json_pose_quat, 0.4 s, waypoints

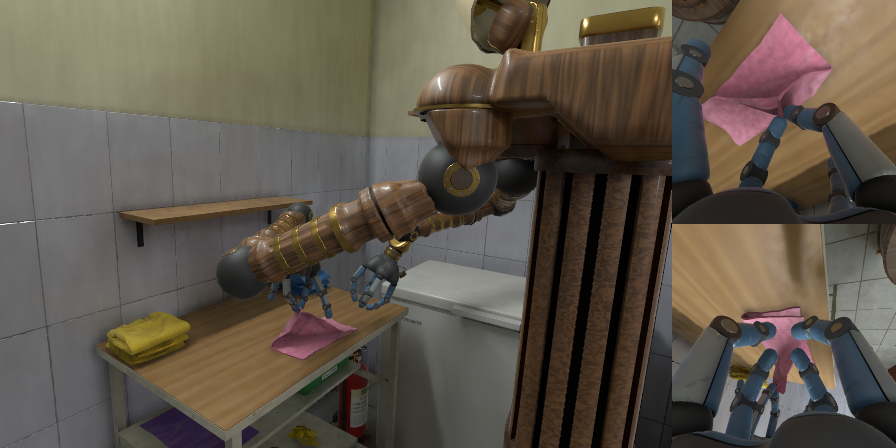R 524 -213 99, 36 35 -86, -50 86 14, 34, tips 0 -27 179, 26 0 179, 0 26 179, -27 0 178. L 632 0 125, 0 0 -100, -1 100 0, 2, tips 0 13 179, 116 0 177, 0 -8 180, -116 0 177. Base. Camera -132 897 592, 56 -81 -17, -82 -58 3
{"right": {"position": [0.524, -0.213, 0.099], "rotation": [0.227, -0.233, 0.936, 0.131], "gripper": 0.034, "thumb": [0.000, -0.027, 0.179], "index": [0.026, 0.000, 0.179], "middle": [0.000, 0.026, 0.179], "ring": [-0.027, 0.000, 0.178]}, "left": {"position": [0.632, 0.000, 0.125], "rotation": [0.002, 0.003, -1.000, 0.000], "gripper": 0.002, "thumb": [0.000, 0.013, 0.179], "index": [0.116, 0.000, 0.177], "middle": [0.000, -0.008, 0.180], "ring": [-0.116, 0.000, 0.177]}, "base": [0.000, 0.000, 0.000]}

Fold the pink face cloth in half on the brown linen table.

{"right": {"position": [0.524, -0.212, 0.099], "rotation": [0.225, -0.230, 0.938, 0.129], "gripper": 0.033, "thumb": [0.000, -0.027, 0.178], "index": [0.027, 0.000, 0.179], "middle": [0.000, 0.027, 0.179], "ring": [-0.027, 0.000, 0.179]}, "left": {"position": [0.632, 0.000, 0.121], "gripper": 0.000, "thumb": [0.000, 0.004, 0.174], "middle": [0.000, 0.007, 0.171], "ring": [-0.116, 0.000, 0.176]}, "base": [0.000, 0.000, -0.001]}
